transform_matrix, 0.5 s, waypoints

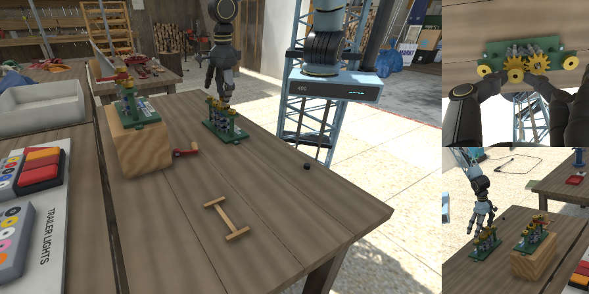R 403 -326 163, 0 0 -100, -76 -65 0, 23, tips 0 -24 175, 30 118 163, 0 22 178, -30 117 163. Base. Camera 1179 -36 436, -79 -31 -52, -36 93 -2
matrix: 0.654 -0.757 -0.002 0.403 -0.757 -0.654 0.001 -0.326 -0.002 0.001 -1.000 0.163; gripper: 0.023; thumb: 0.000 -0.024 0.175; index: 0.030 0.118 0.163; middle: 0.000 0.022 0.178; ring: -0.030 0.117 0.163
base: 0.000 0.000 0.000

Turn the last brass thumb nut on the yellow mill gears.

matrix: 0.999 0.047 -0.001 0.405 0.047 -0.999 0.003 -0.326 -0.001 -0.003 -1.000 0.164; gripper: 0.008; thumb: 0.000 -0.011 0.171; index: 0.030 0.106 0.171; middle: 0.000 0.001 0.170; ring: -0.030 0.102 0.173
